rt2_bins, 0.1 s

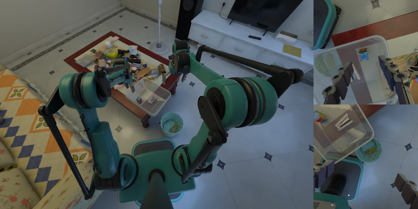R 515 -192 378, 0 0 -100, 0 -100 0, 116. L 593 126 260, 0 0 -100, 74 67 0, 56. Camera 38 -9 988, 46 -7 -88, -14 -99 0

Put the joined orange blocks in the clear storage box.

1 128 128 128 128 128 128 0 128 128 128 128 128 128 133
